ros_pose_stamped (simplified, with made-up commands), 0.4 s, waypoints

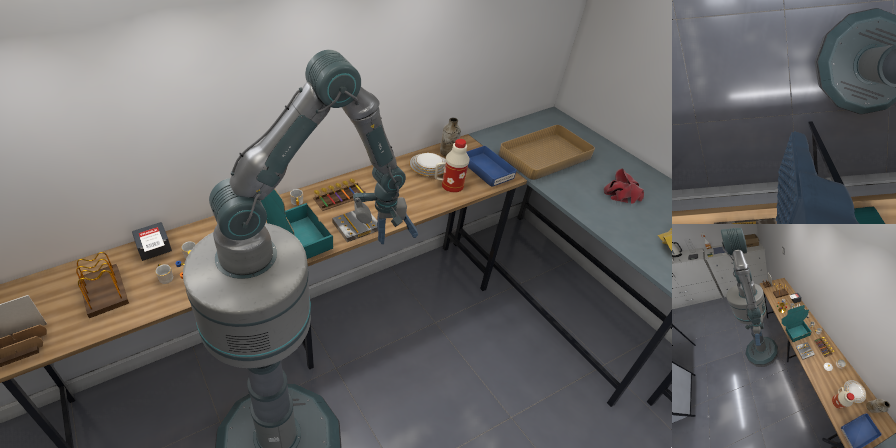R 177 -419 1132, -2 1 -100, -3 100 1, 88. Base. Camera -983 -197 2283, 73 -4 -68, -7 -100 -1
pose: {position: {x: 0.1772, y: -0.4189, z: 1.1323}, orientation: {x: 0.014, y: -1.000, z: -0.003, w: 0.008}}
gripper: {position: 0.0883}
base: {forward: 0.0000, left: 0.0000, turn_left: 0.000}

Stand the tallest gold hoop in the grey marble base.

pose: {position: {x: 0.2257, y: -0.2889, z: 1.1537}, orientation: {x: 0.112, y: -0.992, z: -0.029, w: 0.041}}
gripper: {position: 0.0199}
base: {forward: 0.0000, left: 0.0001, turn_left: 0.000}
